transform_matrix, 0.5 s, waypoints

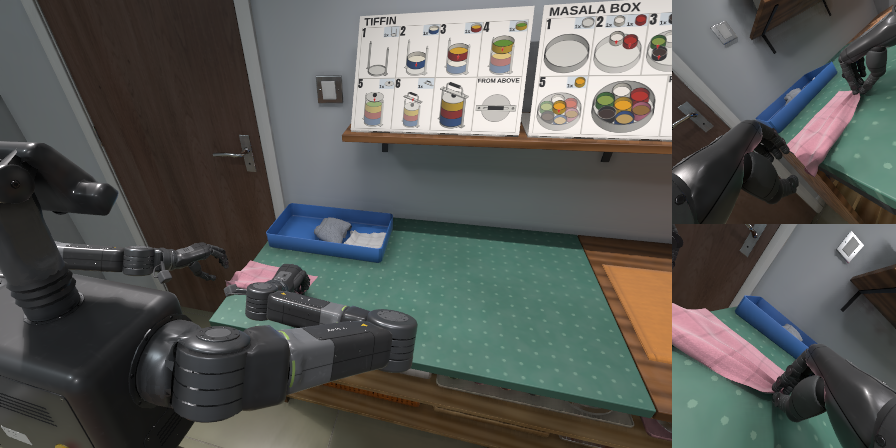R 490 -110 805, 43 0 -90, 90 0 43, 0, tips 15 33 124, 23 45 124, 4 45 125, -13 47 122, -28 49 109. L 485 130 829, 33 -26 -91, -78 46 -42, 33, tips 15 -23 124, 21 -71 125, 4 -71 125, -12 -72 122, -27 -75 109. Base. Camera -176 -488 1509, 79 28 -55, 29 -96 -7
right matrix: 0.000 0.901 0.435 0.490 1.000 0.002 -0.003 -0.110 -0.003 0.435 -0.901 0.805; gripper: 0.000; thumb: 0.015 0.033 0.124; index: 0.023 0.045 0.124; middle: 0.004 0.045 0.125; ring: -0.013 0.047 0.122; little: -0.028 0.049 0.109
left matrix: -0.526 -0.784 0.330 0.485 -0.849 0.459 -0.263 0.130 0.055 -0.418 -0.907 0.829; gripper: 0.033; thumb: 0.015 -0.023 0.124; index: 0.021 -0.071 0.125; middle: 0.004 -0.071 0.125; ring: -0.012 -0.072 0.122; little: -0.027 -0.075 0.109
base: 0.000 0.000 0.000

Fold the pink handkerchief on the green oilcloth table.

right matrix: -0.001 0.900 0.435 0.490 1.000 0.001 -0.002 -0.110 -0.002 0.435 -0.900 0.804; thumb: 0.017 0.052 0.117; index: 0.020 0.037 0.120; middle: 0.005 0.042 0.122
left matrix: -0.217 -0.940 0.263 0.483 -0.976 0.206 -0.070 0.112 0.012 -0.272 -0.962 0.830; gripper: 0.035; thumb: 0.015 -0.022 0.124; index: 0.021 -0.072 0.125
